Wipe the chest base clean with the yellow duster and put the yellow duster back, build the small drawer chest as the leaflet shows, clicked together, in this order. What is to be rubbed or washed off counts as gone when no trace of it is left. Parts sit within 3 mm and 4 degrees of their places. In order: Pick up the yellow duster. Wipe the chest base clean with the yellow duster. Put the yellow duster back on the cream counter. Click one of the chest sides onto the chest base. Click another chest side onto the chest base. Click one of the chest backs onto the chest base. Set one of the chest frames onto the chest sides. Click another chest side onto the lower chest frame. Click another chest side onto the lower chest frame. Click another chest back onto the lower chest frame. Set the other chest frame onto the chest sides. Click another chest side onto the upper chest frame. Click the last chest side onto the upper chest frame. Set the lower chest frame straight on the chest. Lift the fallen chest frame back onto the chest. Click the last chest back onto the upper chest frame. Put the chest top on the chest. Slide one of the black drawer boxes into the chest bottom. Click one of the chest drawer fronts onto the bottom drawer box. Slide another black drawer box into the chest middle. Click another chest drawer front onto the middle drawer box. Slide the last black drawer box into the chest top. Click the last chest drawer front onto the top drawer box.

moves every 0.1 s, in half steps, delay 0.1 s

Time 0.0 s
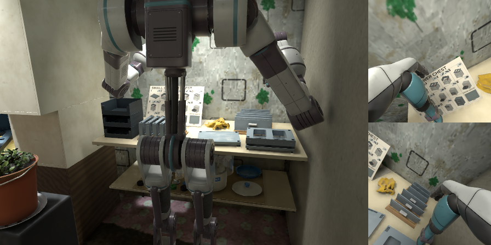C515 R618541608500600500521500598119t521486652i530630654m506630655e622559494 L485534684499600500479500402119t521513652i530370654m506370654e411536586

hold
B499502500
B495509500
B491517500
B487524500
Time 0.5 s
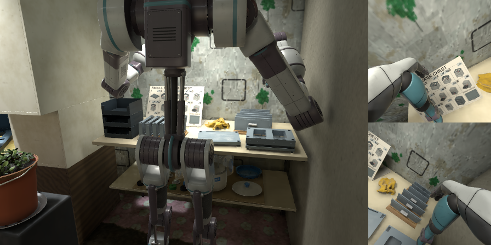C515 R616542607500600500521500598119t521486652i530630654m506630655e619559493 L482534683498600500479500402119t521513652i530370654m506370654e408536585

B484529500
B482532500
B482532500
B485528500
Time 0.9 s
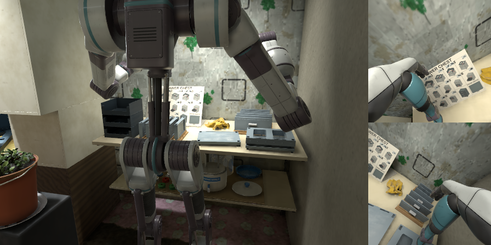C515 R600541602500600500521500598119t521486652i530630654m506630655e604559489 L466534679499600500479500402119t521513652i530370654m506370654e393536581

B488521500
B493513500
hold
hold
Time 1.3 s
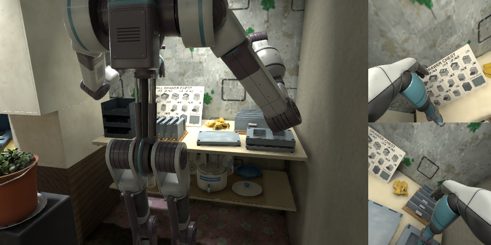C515 R592541600501600500521500598119t521486652i530630654m506630655e597559487 L459533677499600500479500402119t521513652i530370654m506370654e386536578

hold
hold
hold
hold
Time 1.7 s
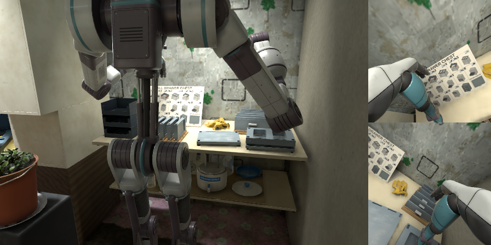C515 R594541601500600500521500598119t521486652i530630654m506630655e598559487 L461534677499600500479500402119t521513652i530370654m506370654e387536579

hold
hold
hold
hold
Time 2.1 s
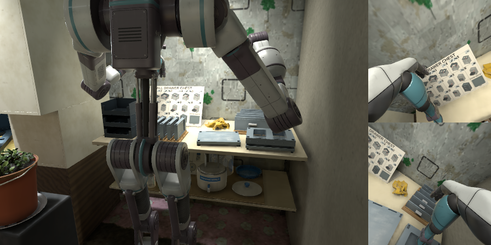C515 R594541601500600500521500598119t521486652i530630654m506630655e598559487 L460534677499600500479500402119t521513652i530370654m506370654e387536579

R500500502
R504504511
R512510526
R523520550
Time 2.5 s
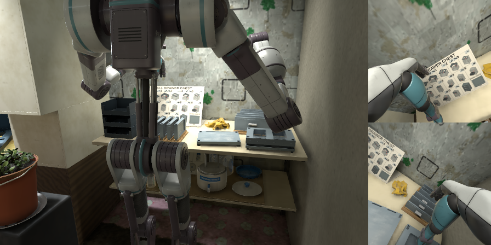C515 R595542603500600500521500598119t521486652i530630654m506630655e598558489 L460533677499600500479500402119t521513652i530370654m506370654e387536579

R531526573
R540532594
R544538605
R544538605
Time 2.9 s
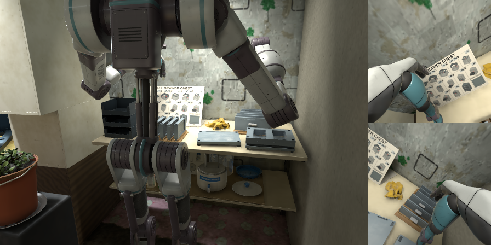C515 R603549621500600499520501598119t521486652i530630654m506630655e598555500 L460534677499600500479500402119t521513652i530370654m506370654e387536579

R540534596
R532526577
R524520556
R516514536
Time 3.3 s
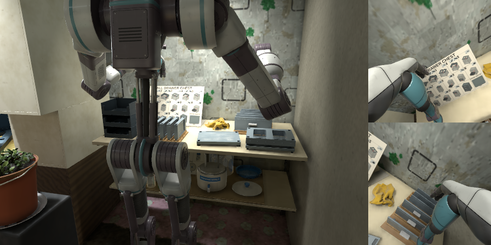C515 R610555638500600499520501598119t521486652i530630654m506630655e596551511 L460534677499600500479500402119t521513652i530370654m506370654e387536579

R509508523
R504504511
hold
hold
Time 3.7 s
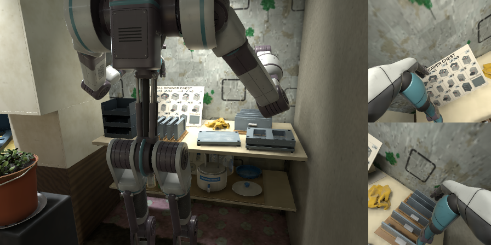C515 R611556641500600500521500598119t521486652i530630654m506630655e596550513 L460534677499600500479500402119t521513652i530370654m506370654e387536579

hold
hold
B503504494
B507511485
B510514480
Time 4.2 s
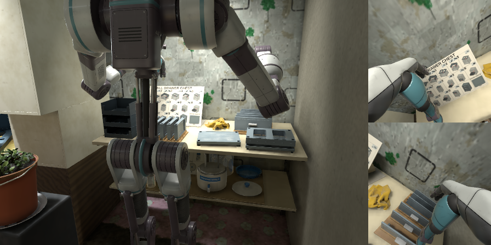C515 R613556640500600500522500598119t521486652i530630654m506630655e595550512 L462533678499600500478500402119t521513652i530370654m506370654e387536582

B508511485
hold
hold
hold
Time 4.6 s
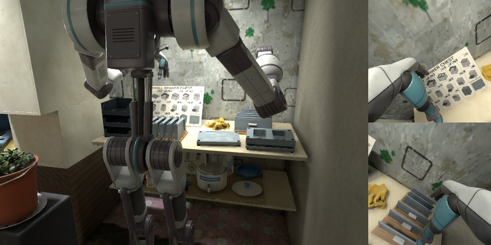C515 R614556640501600500525500597119t521486652i530630654m506630655e593550512 L465535683499600500475499403119t521513652i530370654m506370654e388536587

hold
hold
hold
hold
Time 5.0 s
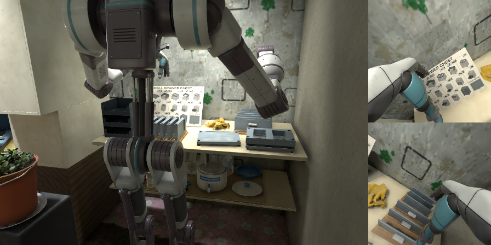C515 R615556638500600500525500597119t521486652i530630654m506630655e593550512 L466534681499600500475500403119t521513652i530370654m506370654e388536586

hold
hold
hold
L512508497t500499500i500501500m500501500
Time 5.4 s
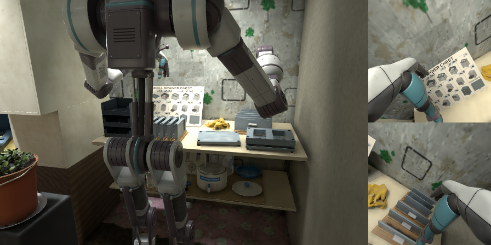C515 R615556639500600500525500597119t521486652i530630654m506630655e593550512 L465533681499600500475500403119t521513652i530370654m506370654e388536587

L525516494t500496501i500504501m500505500
L547528484t500492501i500508501m500508500
L568538476t500490501i500510501m500510500
L589552467t500489500i500511500m500511500
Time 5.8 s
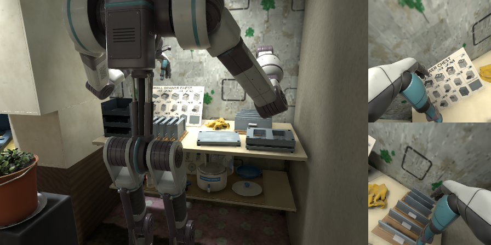C515 R615556639501600500525500597119t521486652i530630654m506630655e593550512 L472538679499600500475500403111t522508653i530377655m506376654e393539586

L598558465t500489500i500510500m500511500
L607562465t500489500i500510500m500511500
L608564469t500489500i500510500m500511500
L607568473500504500500t500489500i500511500m500511500
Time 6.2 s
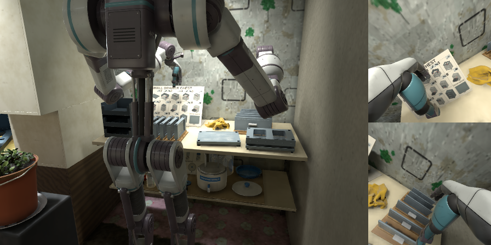C515 R615556639501600500525500597119t521486652i530630654m506630655e593550512 L493550672499600500475500403084t522494653i530390655m506390654e406546583

R500500500 L606568477500510500500t500495500i500504500m500506500e559518489
L607568481502522500500t500492500i500504500e552510493
L606570487501534498500t500501500i500501500m500501500
L604574494500544498500t500498500i500504500m500504500
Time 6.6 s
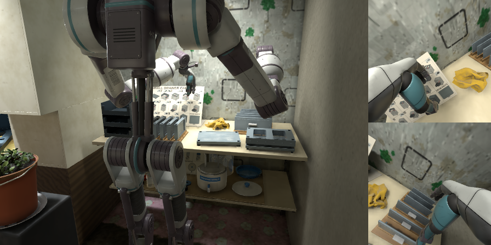C515 R615556639501600500525500597119t521486652i530630654m506630655e593550512 L516564668498600500464499407067t522485653i530398655m506397654e419548581

L603574501501548498500t500496500m500502500
L603574509501550496500t501481498i500512499m500506499
L600576514501550496500t500499500i500501500m500502500
L589574517501546496500t499503500i500499500
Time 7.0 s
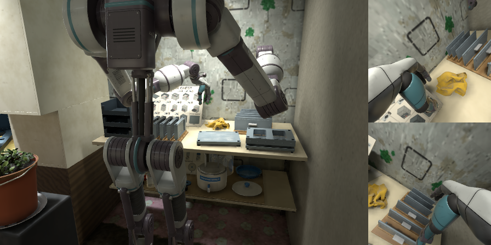C515 R615556639501600500525500597119t521486652i530630654m506630655e593550512 L538580668498600500434498425051t522475653i530406655m506402654e432545583

L577572518501538496500
L553562513501526496500t500503500
L531550509501516496500t500501500
L510536506501508498500
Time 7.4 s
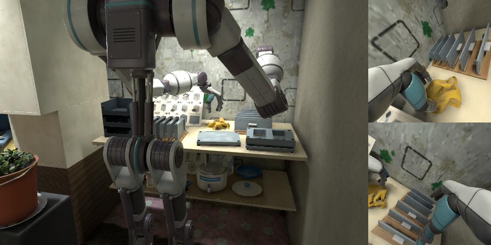C515 R615556639500600500525500597119t521486652i530630654m506630655e593550512 L552595670499600499418499443060t521482653i530402655m506402654e444540585

L501522504
L499510502
hold
hold
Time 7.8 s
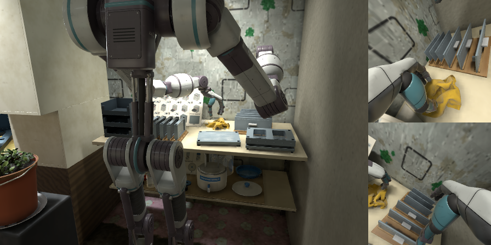C515 R615556639500600500525500597119t521486652i530630654m506630655e593550512 L553599671500600500417500445060t521482653i530402655m506402654e445541584

hold
L500500500
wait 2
L500512500
L500528500
L500548500
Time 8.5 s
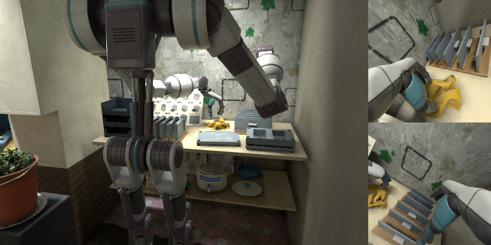C515 R615556639500600500525500597119t521486652i530630654m506630655e593550512 L553601671500600500417500445060t521482653i530402655m506402654e446541584

L502556500
L500552500
L500536500
L500516500
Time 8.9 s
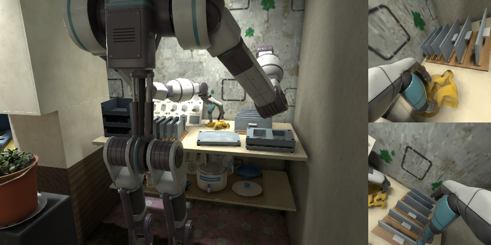C515 R615556639500600500525500597119t521486652i530630654m506630655e593550512 L553611671500600499417499445060t521482653i530402655m506402654e449542582

hold
hold
L500502500
hold
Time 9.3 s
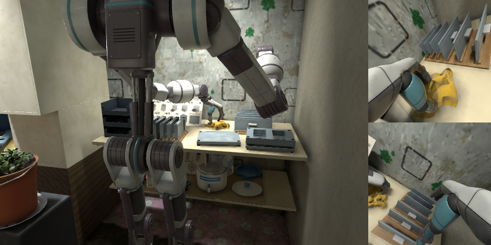C515 R615556639500600500525500597119t521486652i530630654m506630655e593550512 L553613671500600500417500445060t521482653i530402655m506402654e449542582

hold
L500504500
L498510500
L500512500
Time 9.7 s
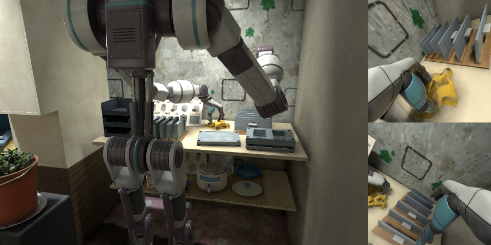C515 R615556639500600500525500597119t521486652i530630654m506630655e593550512 L553613671500600500417500445060t521482653i530402655m506402654e449542581

L500510500
L500510500
L500514500
L500514500
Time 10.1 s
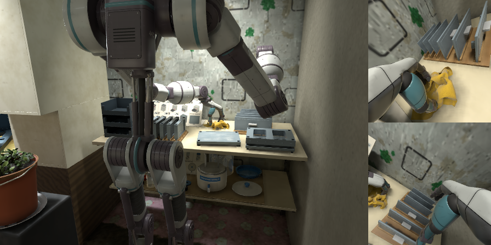C515 R615556639500600500525500597119t521486652i530630654m506630655e593550512 L553616671500600500417500445060t521482653i530402655m506402654e450542581

L500510500
L500510500
L500510500
hold
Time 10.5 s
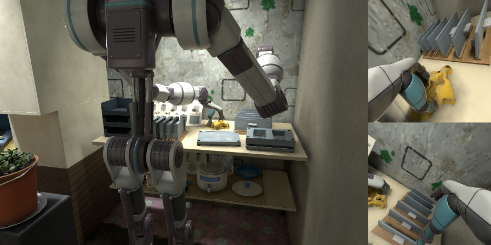C515 R615556639500600500525500597119t521486652i530630654m506630655e593550512 L553618671500600500417500445060t521482653i530402655m506402654e451542581

L500498500m500499500
hold
hold
hold
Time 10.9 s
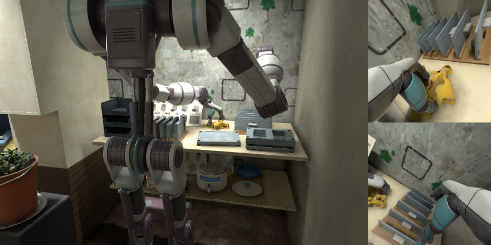C515 R615556639500600500525500597119t521486652i530630654m506630655e593550512 L553618671500600500417500445060t521482653i530402655m506402654e451542581

hold
hold
Lt500496500i500504500m500503500
L500500502t500495500i500505500m500505500
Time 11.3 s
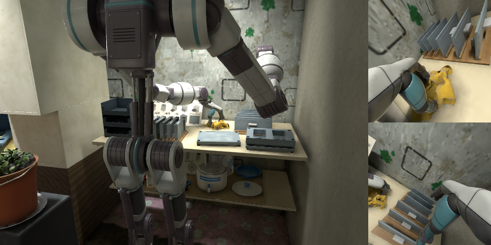C515 R615556639500600500525500597119t521486652i530630654m506630655e593550512 L553618671500600500417500445059t521482653i530403655m506402654e451542581

Lt500495500i500505500
L500498500t500496500i500506500m500505500
Lt500496500i500506500m500505500
Li500506500
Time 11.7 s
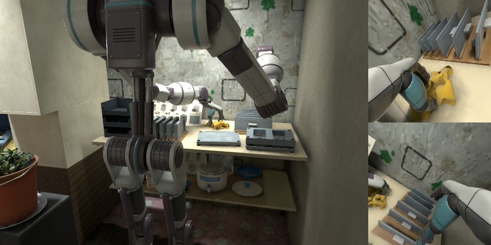C515 R615556639500600500525500597119t521486652i530630654m506630655e593550512 L553617671500600500417500445047t521476653i530410655m506408654e451542581

Lt500496500i500506500m500504500
Lt500496500i500506500m500504500
Lt500496500i500506500m500504500
Lt500496500i500506500m500504500
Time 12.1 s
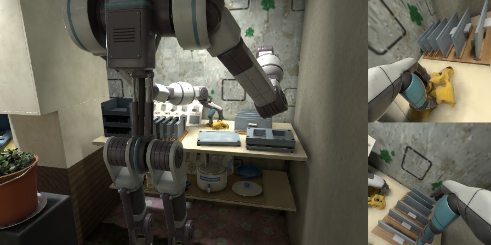C515 R615556639500600500525500597119t521486652i530630654m506630655e593550512 L553617671500600500417500445037t522472653i530417655m506414654e451542581

Lt500496500i500506500m500504500
Lt500496500i500506500m500504500
Lt500495500i500506500m500504500
Lt500495500i500506500m500504500
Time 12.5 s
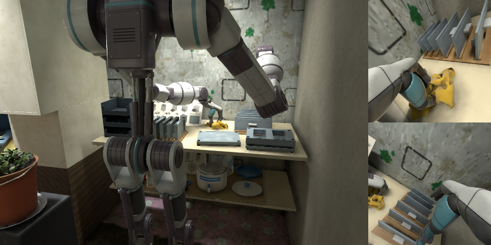C515 R615556639500600500525500597119t521486652i530630654m506630655e593550512 L553617671500600500417500445026t522468653i530424655m506418654e451542581

Lt500495500i500507499m500504500
Lt500495500i500507499m500504500
Lt500495500i500506500m500504500
Lt500495500i500504500m500504500
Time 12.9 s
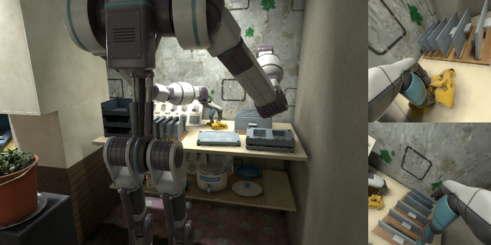C515 R615556639500600500525500597119t521486652i530630654m506630655e593550512 L553617671500600500417500445014t522462653i530432655m506423654e451542581

Lt499495500i500505500m500504500
Lt499495500i500506499m500505500
Lt500494500i500506499m500505500
Lt500494500m500505500
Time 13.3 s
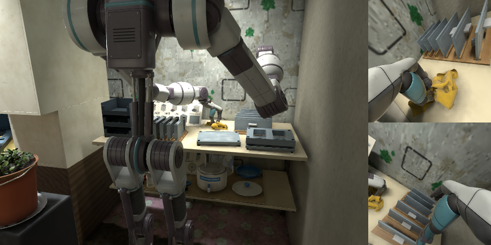C515 R615556639500600500525500597119t521486652i530630654m506630655e593550512 L553617671500600500417500445005t521458654i530437655m506429654e451542581

Lt500493499m500505500
Lt500492499m500505500
Lt500497499i500502499m500505500
Lm500505500
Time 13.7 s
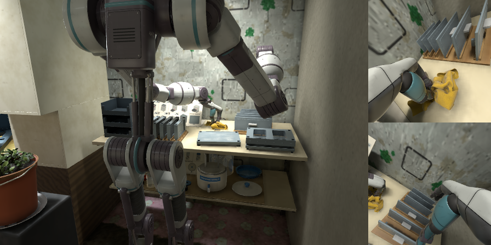C515 R615556639500600500525500597119t521486652i530630654m506630655e593550512 L553617671500600500417500445000t521455654i530435655m506434655e451542581

Lm500505500
Lt502483495i499510496m500503497
Lt503470489i499518492m500506495
Lt505460482i498525488m501509493
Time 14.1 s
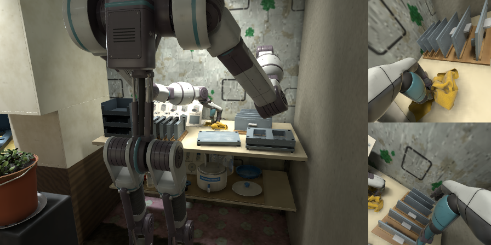C515 R615556639500600500525500597119t521486652i530630654m506630655e593550512 L553617671500600500417500445000t521454654i530436655m506437653e451542581

Lm501509495
hold
hold
Lt505463483
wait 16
L500500500
hold
hold
L500500500
L500492500
L500480500
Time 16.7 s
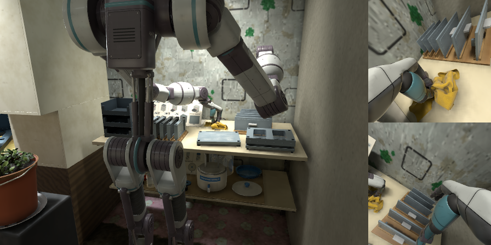C515 R615556639500600500525500597119t521486652i530630654m506630655e593550512 L553617671500600500417500445000t521453653i531436655m506438653e450542581

L500460500
L500440500
L500430494
L505436480
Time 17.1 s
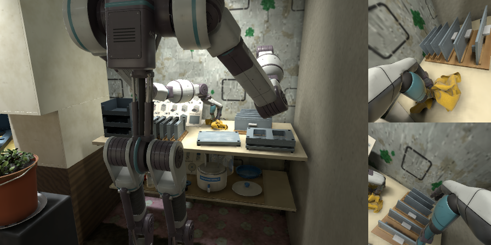C515 R615556639500600500525500597119t521486652i530630654m506630655e593550512 L553607671500600500417500445000t521453653i531436655m506438653e446542582

L511448454
L520452423
L524454399
L524458384
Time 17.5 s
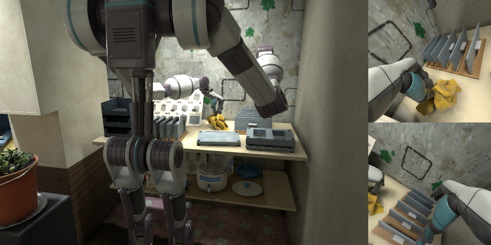C515 R615556639500600500525500597119t521486652i530630654m506630655e593550512 L556596659500600500417500445000t521453653i531436655m506438653e441548578

L525466378
L530472375e489534466
L539482379
L548496380
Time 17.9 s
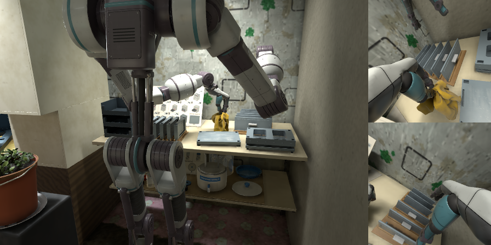C515 R615556639500600500525500597119t521486652i530630654m506630655e593550512 L561589634500600501417501444000t521453653i531436655m506438653e438556571

L551516392498502500500
L546530412
L533544442
L517556471
